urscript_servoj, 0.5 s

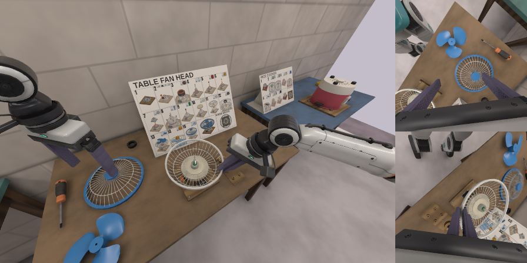R joints 64 53 -72 121 76 -68 84, 421 -110 126, 17 41 -89, 29 85 45, 8. L joints 118 67 -110 119 103 -91 35, 380 300 229, 0 0 -100, 27 96 0, 128. Torso joints 397. Base. Camera 153 -3 572, 73 -3 -68, -4 -100 0
servoj([1.1092, 0.9327, -1.2579, 2.1148, 1.3333, -1.1907, 1.4618]) # right
rq_move(239) # right
servoj([2.0648, 1.1675, -1.9181, 2.0841, 1.7906, -1.5796, 0.6112]) # left
rq_move(0) # left
set_torso([0.397])
set_base([0.000, 0.000, 0.0000])

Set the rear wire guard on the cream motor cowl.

servoj([1.1073, 0.9338, -1.2585, 2.1172, 1.3308, -1.1895, 1.4633]) # right
rq_move(203) # right
set_base([0.000, 0.000, -0.0001])
